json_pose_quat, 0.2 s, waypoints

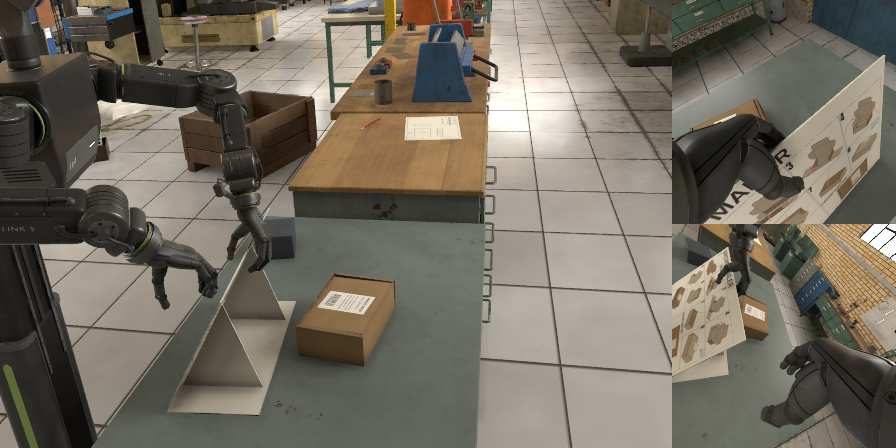R 398 -401 354, 0 0 -100, 82 58 0, 53, tips 13 7 104, 18 72 106, 4 72 105, -11 73 102, -23 74 92. L 438 -82 237, -49 -20 -85, -85 34 41, 40, tips 13 -13 104, 17 -65 105, 3 -66 105, -11 -65 102, -24 -67 92. Base. Camera 669 -1318 900, -2 90 -43, 100 -1 -6
{"right": {"position": [0.398, -0.401, 0.354], "rotation": [0.002, 0.460, 0.888, 0.000], "gripper": 0.053, "thumb": [0.013, 0.007, 0.104], "index": [0.018, 0.072, 0.106], "middle": [0.004, 0.072, 0.105], "ring": [-0.011, 0.073, 0.102], "little": [-0.023, 0.074, 0.092]}, "left": {"position": [0.438, -0.082, 0.237], "rotation": [0.268, 0.571, -0.773, -0.069], "gripper": 0.040, "thumb": [0.013, -0.013, 0.104], "index": [0.017, -0.065, 0.105], "middle": [0.003, -0.066, 0.105], "ring": [-0.011, -0.065, 0.102], "little": [-0.024, -0.067, 0.092]}, "base": [0.000, 0.000, 0.000]}

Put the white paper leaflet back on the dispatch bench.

{"right": {"index": [0.018, 0.071, 0.106], "ring": [-0.011, 0.072, 0.102]}, "left": {"position": [0.439, -0.081, 0.240], "thumb": [0.013, -0.012, 0.104], "ring": [-0.010, -0.066, 0.102], "little": [-0.023, -0.068, 0.091]}}
